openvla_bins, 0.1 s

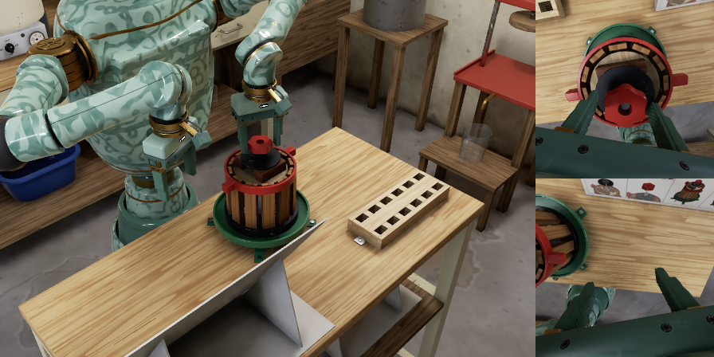R -174 6 1081, 1 79 62, -46 55 -70, 80. L -16 -77 1214, 1 79 62, -93 23 -28, 66. Base. Camera 921, -1 -79 -61

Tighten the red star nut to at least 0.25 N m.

128 128 128 128 128 128 184 127 128 128 128 139 136 60 128 128 128
